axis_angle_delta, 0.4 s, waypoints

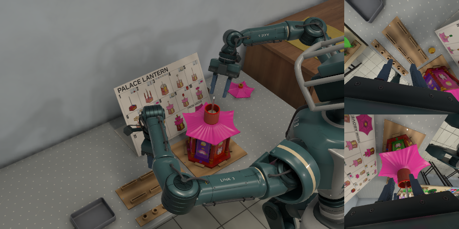R 466 8 259, -16 44 -88, -94 -35 0, 40. L 441 362 173, 0 0 -100, 46 -89 0, 47. Base. Camera -202 918 1175, 52 -52 -68, -69 -72 2

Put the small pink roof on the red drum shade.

right position: 5.1 -12.2 -5.9; rotation: -0.93 -0.36 0.00 9.8
left position: 0.0 0.0 0.0
